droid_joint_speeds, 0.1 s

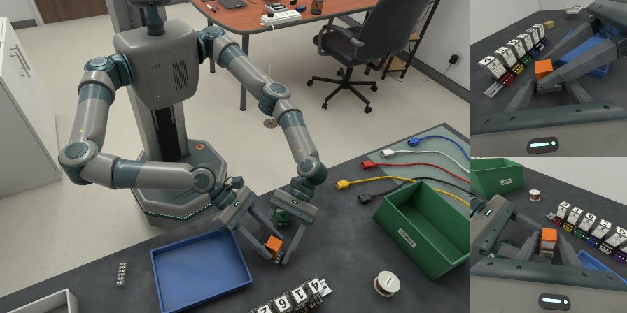R joints 89 30 -88 81 -130 43 -133, 902 -102 858, 79 31 -53, 37 -93 0, 52. L joints 84 3 -82 29 -49 49 -63, 902 -100 819, 32 -80 -50, -93 -37 0, 78. Torso joints 489. Camera 1155 -411 1607, -56 40 -72, 57 82 1

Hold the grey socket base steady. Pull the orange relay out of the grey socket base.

[0.00, 0.00, 0.00, 0.00, 0.00, 0.00, 0.00, 0.59, 0.01, -0.03, 0.01, -0.07, 0.01, 0.05, -0.03, 0.70, 0.000]
